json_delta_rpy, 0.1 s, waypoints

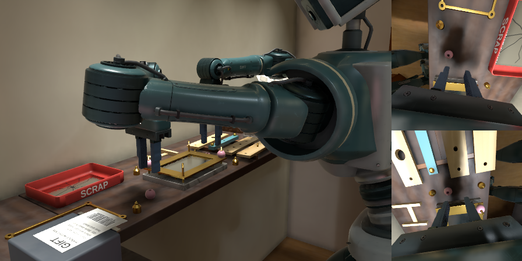R 411 -18 918, 0 0 -100, -99 -11 0, 36. L 396 253 918, 1 0 -100, 100 -8 1, 35. Base. Camera -194 821 1191, 60 -76 -23, -79 -62 -2

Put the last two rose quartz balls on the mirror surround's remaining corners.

{"right": {"position": {"x": 20.8, "y": -12.1, "z": -18.8}, "rotation": {"roll": -0.2, "pitch": -0.1, "yaw": -1.0}}, "left": {"position": {"x": -22.0, "y": 20.2, "z": -18.6}, "rotation": {"roll": 0.2, "pitch": -0.1, "yaw": -1.3}}, "base": {"forward": -0.3, "left": -0.1, "turn_left": 0.0}}
